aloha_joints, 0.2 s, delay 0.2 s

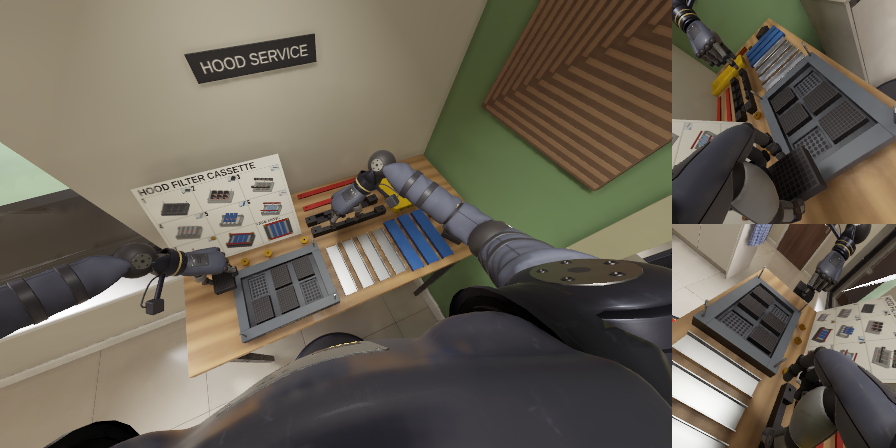R joints 30 36 -37 90 79 -79 -67, 476 -169 138, 0 0 -100, -7 100 0, 42, tips 15 8 124, 15 86 125, 6 44 74, -10 40 66, -22 39 60. L joints 72 61 -110 104 100 -32 -58, 418 225 115, 5 8 -100, -9 99 7, 33, tips 15 -14 124, 15 -78 125, 6 -45 63, -10 -42 56, -22 -42 51. Torso joints 930. Base. Head -18 58. Camera 115 -21 747, 50 -16 -85, -31 -95 0
[1.248, 1.060, -1.920, 1.817, 1.748, -0.564, -1.004, 0.34, 0.015, -0.014, 0.124, 0.015, -0.078, 0.125, 0.006, -0.045, 0.063, -0.010, -0.042, 0.056, -0.022, -0.042, 0.051, 0.519, 0.629, -0.643, 1.565, 1.374, -1.387, -1.170, 0.44, 0.015, 0.008, 0.124, 0.015, 0.086, 0.125, 0.006, 0.044, 0.074, -0.010, 0.040, 0.066, -0.022, 0.039, 0.060, 0.930, 0.000, 0.000, 0.000, -0.315, 1.013]

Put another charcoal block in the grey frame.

[1.241, 0.897, -1.990, 1.875, 1.362, -0.489, -0.555, 0.19, 0.016, -0.029, 0.122, 0.016, -0.063, 0.123, 0.006, -0.045, 0.063, -0.010, -0.042, 0.056, -0.021, -0.041, 0.052, 0.519, 0.629, -0.643, 1.568, 1.373, -1.388, -1.167, 0.43, 0.015, 0.008, 0.124, 0.015, 0.085, 0.125, 0.006, 0.044, 0.075, -0.010, 0.041, 0.066, -0.021, 0.039, 0.060, 0.930, 0.000, 0.000, 0.000, -0.318, 1.011]
